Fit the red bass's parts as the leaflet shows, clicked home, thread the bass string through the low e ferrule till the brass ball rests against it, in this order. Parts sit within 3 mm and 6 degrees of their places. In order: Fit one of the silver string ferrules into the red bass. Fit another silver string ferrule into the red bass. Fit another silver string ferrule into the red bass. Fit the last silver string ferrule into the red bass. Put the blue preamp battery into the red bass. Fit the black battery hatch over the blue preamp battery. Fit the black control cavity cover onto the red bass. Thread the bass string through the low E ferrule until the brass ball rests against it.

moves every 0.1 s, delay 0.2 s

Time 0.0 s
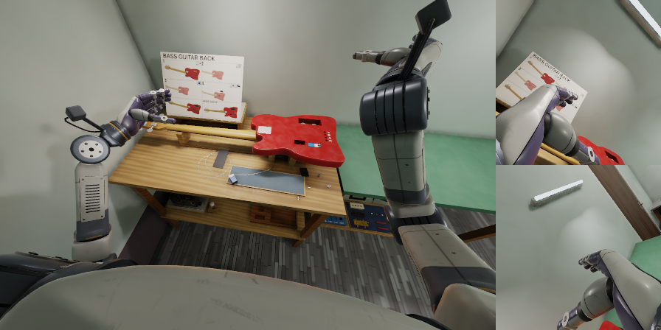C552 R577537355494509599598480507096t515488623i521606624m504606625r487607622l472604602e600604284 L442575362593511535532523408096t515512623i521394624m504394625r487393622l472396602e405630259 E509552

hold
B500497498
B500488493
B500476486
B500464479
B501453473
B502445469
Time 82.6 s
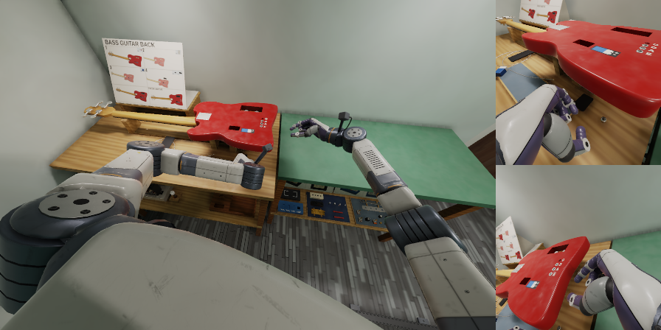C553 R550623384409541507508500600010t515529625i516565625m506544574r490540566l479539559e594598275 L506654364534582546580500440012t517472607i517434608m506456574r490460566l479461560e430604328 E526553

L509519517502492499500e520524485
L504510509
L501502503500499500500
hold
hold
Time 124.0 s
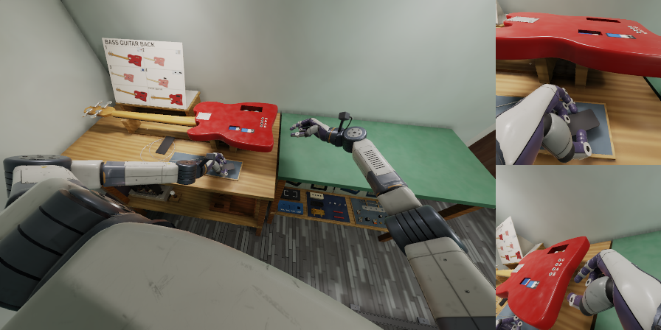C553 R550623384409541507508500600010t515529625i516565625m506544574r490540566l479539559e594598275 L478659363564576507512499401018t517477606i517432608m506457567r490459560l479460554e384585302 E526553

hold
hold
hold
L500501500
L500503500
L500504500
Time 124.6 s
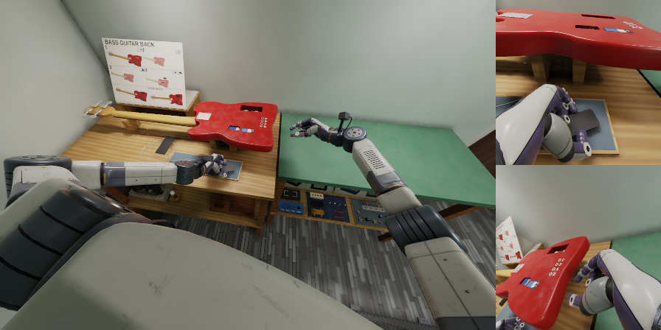C553 R550623384409541507508500600010t515529625i516565625m506544574r490540566l479539559e594598275 L477661363564576505509499400018t517477606i517432608m506457567r490459560l479460554e384585302 E526553

L500503500
L500502500i500501500
Lt500501500i500499500
Lt500504500i500497500
Lt499506501i499494500
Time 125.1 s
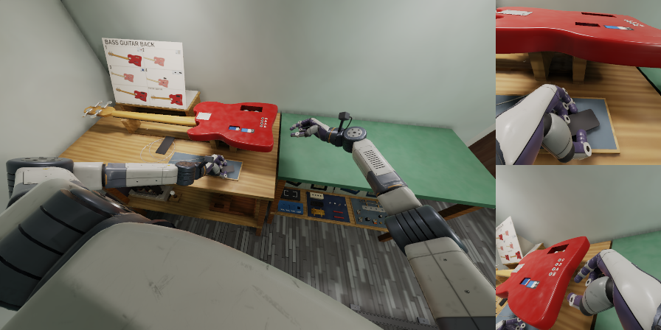C553 R550623384409541507508500600010t515529625i516565625m506544574r490540566l479539559e594598275 L478662362564576505509499400018t517477606i517432608m506457567r490459560l479460554e384586302 E526553

Lt499504500i499492500m500500503r500500502l500500502
Lm500500505r500500504l500502503
Lm500500505r500500504
Ll500501503
Lm500500502r500500502
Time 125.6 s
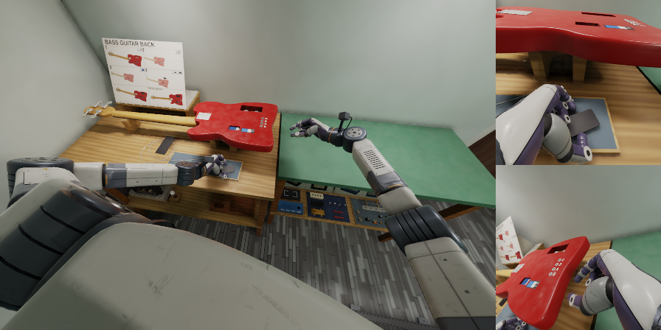C553 R550623384409541507508500600010t515529625i516565625m506544574r490540566l479539559e594598275 L478662362564576505509499400027t516483606i516424608m506457571r490460563l479461557e384586302 E526553

hold
hold
L501499501500499506500
L502498501499498513500
L503498500498497517500
L504499499498497518500
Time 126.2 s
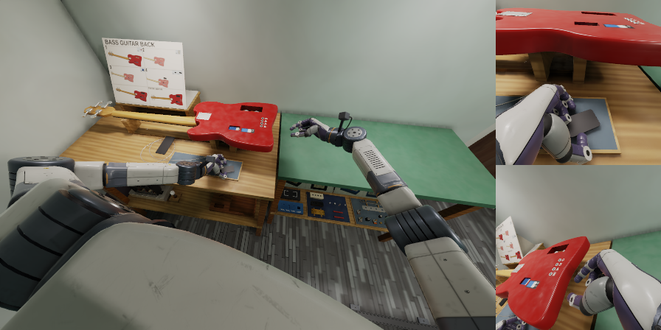C553 R550623384409541507508500600010t515529625i516565625m506544574r490540566l479539559e594598275 L478662363558581506511500401028t516483606i516423608m506457574r490459566l478461559e386586304 E526553

L504500499498497518500
L503500500498497517500e515510513
L503501500498497517500
L503502500498497517500
L503503500498497518500
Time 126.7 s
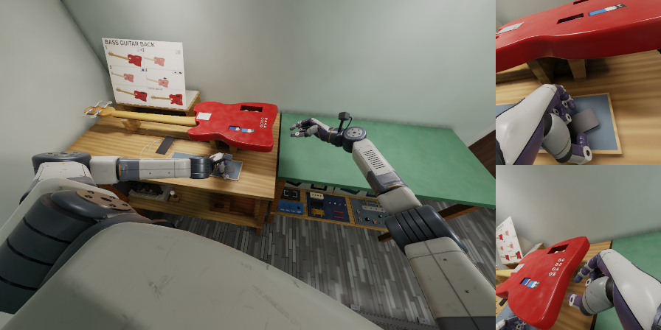C553 R550623384409541507508500600010t515529625i516565625m506544574r490540566l479539559e594598275 L478662363532595506516501401028t516483606i516423608m506457574r490459566l478461559e392590310 E526553

L503502501498497517500
L502502500499498511500
hold
L500500500
Lt501495500i501506500
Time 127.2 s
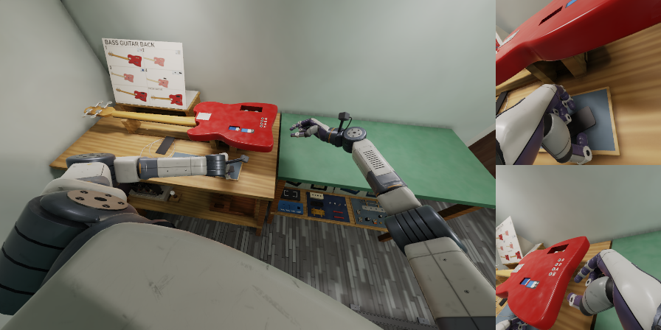C553 R550623384409541507508500600010t515529625i516565625m506544574r490540566l479539559e594598274 L478664363510599504520502402028t516483606i516423608m506457574r490459566l478461559e399597314 E526553

Lt501488500i501512500
Li501512500
Lt501492500i501505500
Lt500504499i501502498
Lt500502498i501504497m500500498r500500498l501499498
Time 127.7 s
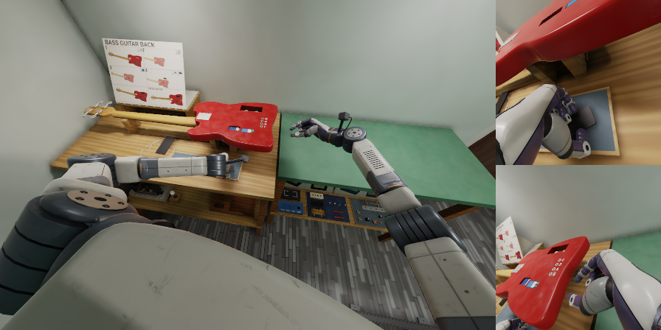C553 R550623384409541507508500600010t515529625i516565625m506544574r490540566l479539559e594598275 L478663363510599505520502402017t517475608i517431609m506457574r490459566l478461559e400597314 E526553

Lm500500497r500500497
Lt500497499i500504500m500500497l501500497
Li500503500m500500497r500500497l500500498
Lm500500497r500500497l500500498
Li501505499m500500497l500500498
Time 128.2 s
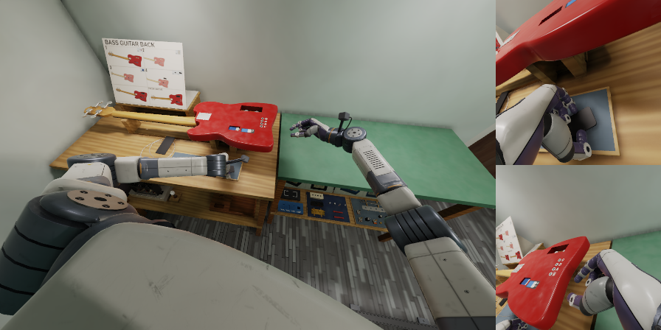C553 R550623384409541507508500600010t515529625i516565625m506544574r490540566l479539559e594598275 L478663363510599504520502402018t517477607i517432608m506457570r490460562l479461556e400597314 E526553

Lm500500497r500500497l500499498
L499494500
L498482501500502500500m500499497r499499498l500499498
L497465502502504499500
L495452503505507499500
